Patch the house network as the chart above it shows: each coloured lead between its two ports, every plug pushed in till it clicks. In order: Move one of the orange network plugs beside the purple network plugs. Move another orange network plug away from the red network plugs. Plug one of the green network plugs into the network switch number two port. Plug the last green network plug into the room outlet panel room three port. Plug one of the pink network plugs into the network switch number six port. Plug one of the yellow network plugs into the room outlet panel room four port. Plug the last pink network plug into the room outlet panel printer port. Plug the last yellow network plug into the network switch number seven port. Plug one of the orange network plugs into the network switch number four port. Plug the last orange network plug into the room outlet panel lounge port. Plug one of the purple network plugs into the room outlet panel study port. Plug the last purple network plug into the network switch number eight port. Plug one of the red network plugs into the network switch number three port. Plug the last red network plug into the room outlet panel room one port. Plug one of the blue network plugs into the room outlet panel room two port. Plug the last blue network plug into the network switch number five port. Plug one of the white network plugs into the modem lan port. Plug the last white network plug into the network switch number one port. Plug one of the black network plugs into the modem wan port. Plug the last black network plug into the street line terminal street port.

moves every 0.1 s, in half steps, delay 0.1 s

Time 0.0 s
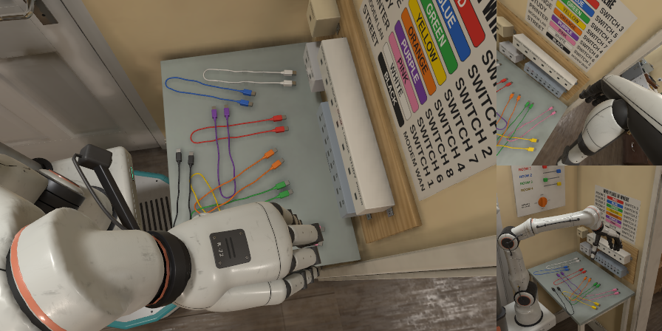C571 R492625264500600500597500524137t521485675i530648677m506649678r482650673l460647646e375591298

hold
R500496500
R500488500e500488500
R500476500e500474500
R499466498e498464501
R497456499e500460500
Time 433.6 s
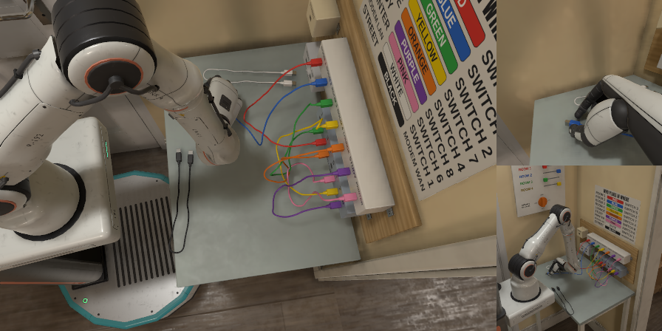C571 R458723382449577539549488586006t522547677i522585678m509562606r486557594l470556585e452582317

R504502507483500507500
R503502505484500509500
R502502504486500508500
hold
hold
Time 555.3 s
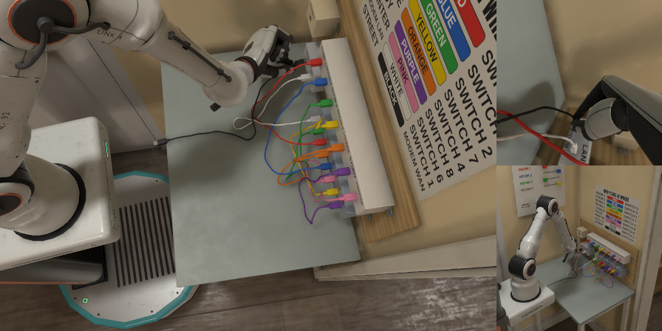C571 R522700393577562515483497599000t522556677i524577679m509562595r486558585l470558577e436568324

R500496500m500500496r500501496l500501497
R502494504m500501496r500501496l500501497
R505492504l500501497
R507492505t500519493i502482493m500502498r499502498
Rt501522492i503480492
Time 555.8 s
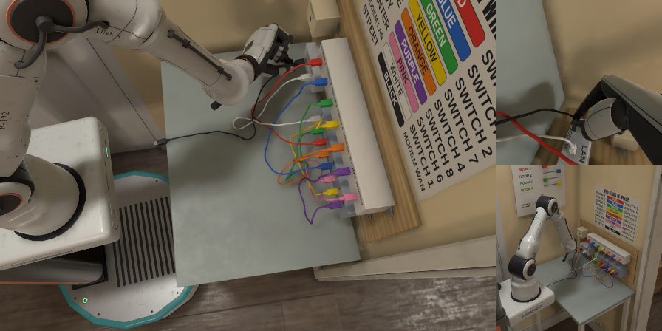C571 R522699394577562515483497599000t523556677i524577678m509563590r486559580l469559573e436568324

Rt501524491i503478491m500501499r499502499
Ri504477491
hold
hold
hold
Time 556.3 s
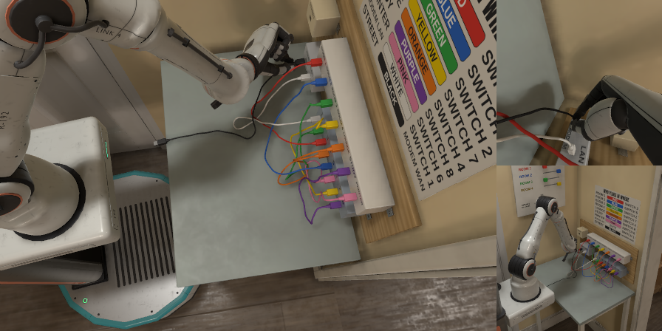C571 R522699395577562515483497599000t523556677i525576678m509564589r486561579l469559572e436568324

R510496501
R513496502
R515496503
R520496503502500499500
R522496502
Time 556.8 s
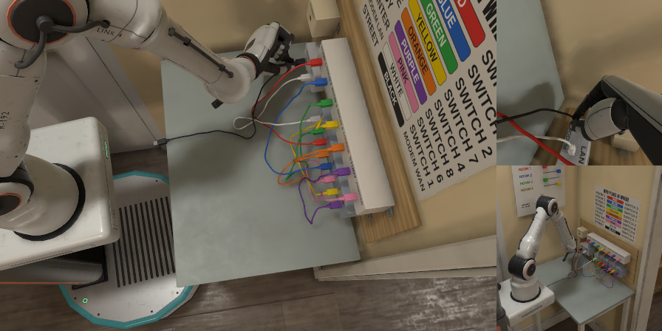C571 R523699395576563515483497599000t524556677i525576679m509564589r486561579l469559572e436569324

R523496501
hold
hold
R522494502
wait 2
R519492501
R514492501
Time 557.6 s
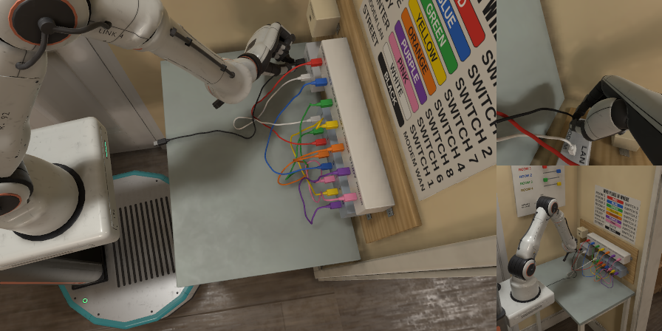C571 R523699395576563515483497598000t524556677i526576679m509564589r486561579l469559572e437569324

R514490501
R514492501
hold
R514494501
hold
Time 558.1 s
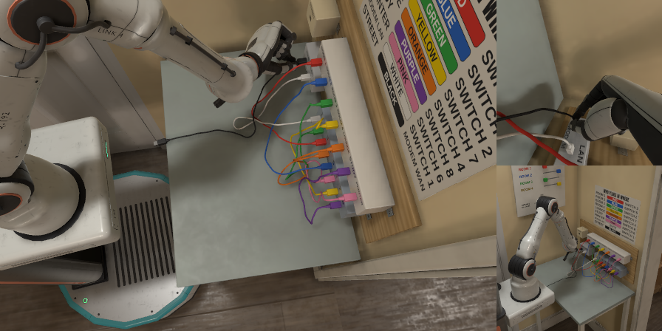C571 R524698395576563515483496598000t524556677i525576679m509564589r486561579l469559572e436569324

hold
R513494500
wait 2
R504496498t500522492i502480492
R496496497t499521492i501481492
R496498497t499514494i500487494m500499503r500499502l501499502
R496498497t498502498i498498498m500497510r500498505l501498505
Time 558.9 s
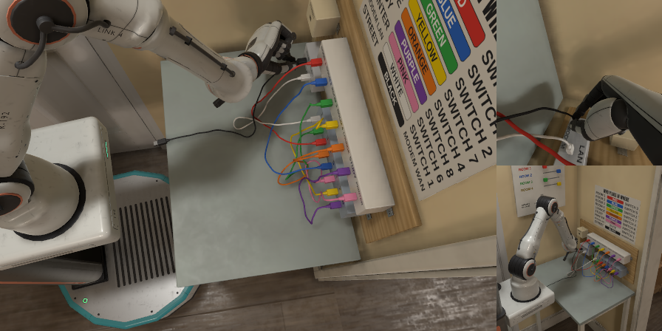C571 R524698395577562515483496599000t524556677i526576679m509564589r486561579l469559572e436568324

Rt499493500i499507500m500498514r500497511l502496509
Rt499492500i498508500r500498507l501497509
Rt499492500i498508500m499500507
Rt500496500i499504500r500500503
Rt500499500i500501500l500500502
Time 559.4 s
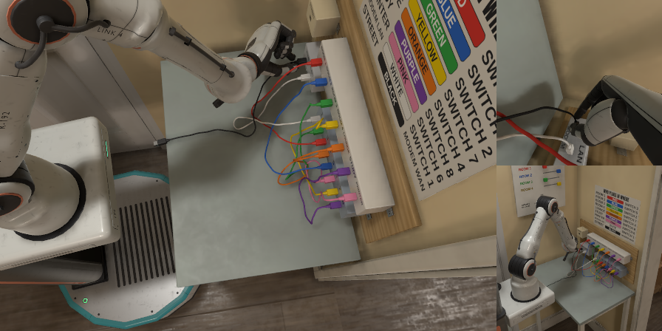C571 R524698395577562515483496599004t521549676i522584678m509562604r486557589l470555582e436568324

Rr500500503
Rr500500503
hold
hold
R485480497
R468462495
